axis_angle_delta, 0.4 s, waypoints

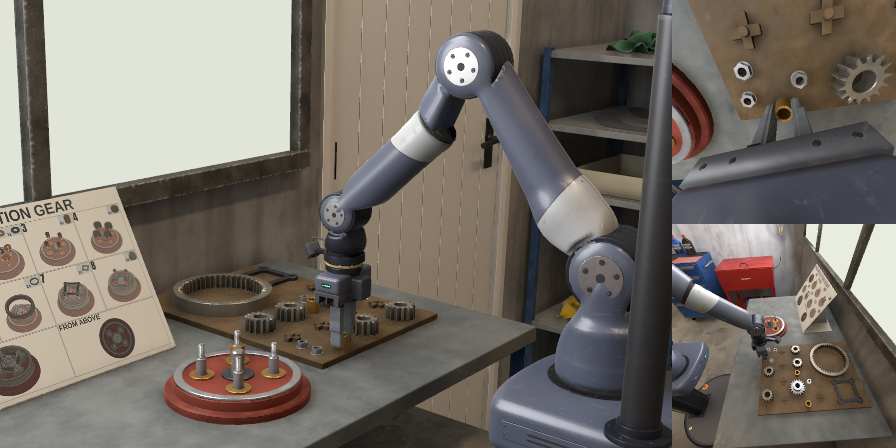R 511 57 34, 0 0 -100, 12 -99 0, 23. Base. Camera -532 1414 673, 60 -76 -25, -78 -62 2

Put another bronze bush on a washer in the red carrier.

position: -0.3 4.2 4.3; rotation: -0.43 -0.78 0.46 0.4; gripper: 0.0
base: 0.0 0.0 0.0
